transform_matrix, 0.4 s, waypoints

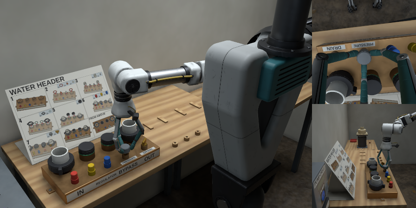R 520 -40 91, 0 0 -100, 59 81 0, 30, tips 0 -22 199, 19 11 200, -18 11 199. Base. Camera -285 510 787, 67 -58 -47, -65 -76 1
matrix: -0.808 0.589 -0.003 0.520 0.589 0.808 -0.003 -0.040 0.001 -0.004 -1.000 0.091; gripper: 0.030; thumb: 0.000 -0.022 0.199; index: 0.019 0.011 0.200; middle: -0.018 0.011 0.199
base: 0.000 0.000 0.000

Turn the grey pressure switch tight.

matrix: 0.139 0.990 -0.006 0.520 0.990 -0.139 -0.002 -0.039 -0.002 -0.005 -1.000 0.092; gripper: 0.015; thumb: 0.000 -0.005 0.194; index: -0.002 -0.002 0.192; middle: 0.003 -0.001 0.192
